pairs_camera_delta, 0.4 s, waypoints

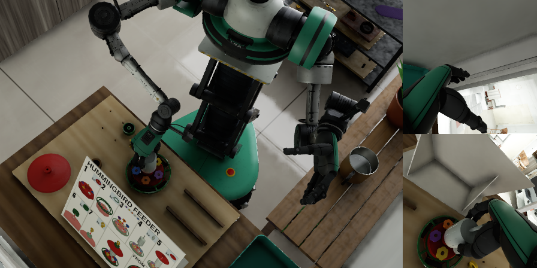R -179 81 1573, -10 44 89, -69 62 -38, 49, tips 15 11 125, 24 75 125, 6 75 125, -10 42 56, -22 42 51. L 216 92 1048, -86 34 -38, -39 -92 6, 96, tips 15 12 123, 21 -106 124, 4 -106 125, -13 -107 122, -28 -104 102. Base. Camera 1628, 10 -44 -89

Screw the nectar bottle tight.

R: position x=-2 y=-2 z=+1 rotation rx=-4.8 ry=+22.6 rz=+46.5 grip=-15 thumb thumb_x=+2 thumb_y=+15 thumb_z=-1 index index_x=-1 index_y=-8 index_z=-1 middle middle_x=+0 middle_y=-7 middle_z=-2 ring ring_x=+1 ring_y=-1 ring_z=+1 little little_x=+0 little_y=+0 little_z=+0 | L: position x=+0 y=+0 z=+0 rotation rx=+0.0 ry=+0.0 rz=-0.1 | base forward=+0 left=+0 turn_left=+0.0
